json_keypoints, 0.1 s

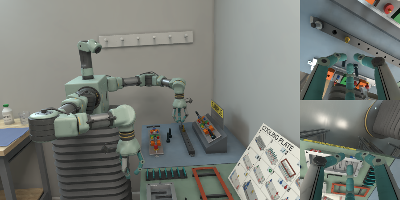R 259 -463 986, 0 0 -100, 31 95 0, 30, tips 0 -22 147, 20 12 147, -20 12 147. L 552 181 967, 0 0 -100, 83 -55 0, 20, tips 0 19 146, 15 -9 146, -16 -9 146. Base. Camera 347 -1332 1502, 1 97 -25, 100 -2 -6
{"right": {"points": [258.8, -462.5, 1105.5, 251.6, -486.2, 985.5, 267.0, -439.0, 985.5], "thumb": [0.0, -22.5, 146.6], "index": [19.6, 11.9, 146.7], "middle": [-20.0, 11.6, 146.6]}, "left": {"points": [551.8, 181.2, 1086.9, 568.4, 169.8, 966.9, 534.7, 192.2, 966.9], "thumb": [0.0, 18.5, 146.4], "index": [15.4, -8.9, 146.5], "middle": [-15.9, -9.2, 146.5]}, "base": [0.0, 0.0, 0.000]}

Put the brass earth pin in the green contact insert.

{"right": {"points": [258.8, -462.6, 1104.9, 251.5, -486.3, 984.9, 267.0, -439.0, 984.9], "index": [19.7, 11.9, 146.6], "middle": [-19.4, 11.6, 146.9]}, "left": {"points": [576.4, 205.2, 1056.6, 594.4, 195.3, 936.6, 559.2, 215.8, 936.6], "thumb": [0.0, 18.6, 146.4], "index": [15.7, -9.0, 146.6], "middle": [-16.1, -9.2, 146.4]}, "base": [-0.1, 0.0, 0.001]}
